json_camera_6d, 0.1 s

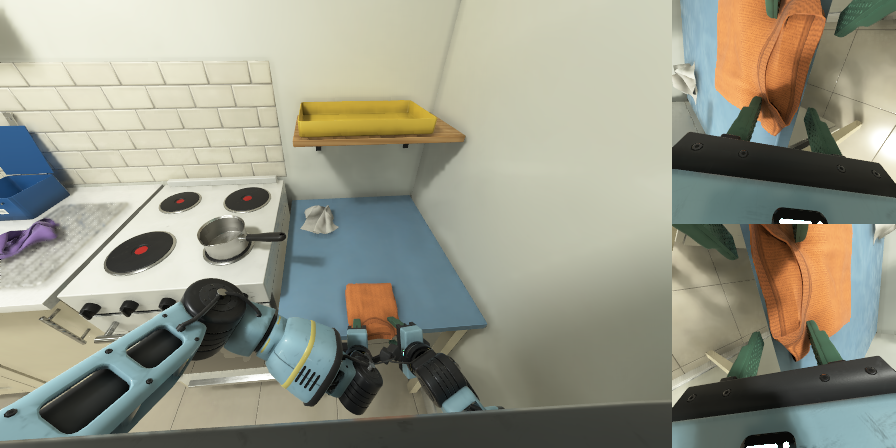R 164 311 648, -20 2 98, -7 -100 1, 57. L 62 315 642, 8 2 100, 6 100 -3, 57. Base. Head -3 40. Camera 1449, 0 -76 -64
{"right": {"position": [0.164, 0.311, 0.648], "rotation": [-0.977, 0.064, -0.202, -0.067, -0.998, 0.009], "gripper": 0.057}, "left": {"position": [0.062, 0.315, 0.642], "rotation": [0.995, -0.061, -0.082, 0.059, 0.998, -0.026], "gripper": 0.057}, "base": [0.000, 0.000, 0.000], "head": [-0.048, 0.700]}

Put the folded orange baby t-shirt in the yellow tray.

{"right": {"position": [0.165, 0.316, 0.645], "rotation": [-0.977, 0.069, -0.200, -0.067, -0.998, -0.014], "gripper": 0.052}, "left": {"position": [0.062, 0.319, 0.639], "rotation": [0.996, -0.050, -0.078, 0.051, 0.999, 0.008], "gripper": 0.053}, "base": [0.000, 0.000, 0.000], "head": [-0.047, 0.700]}
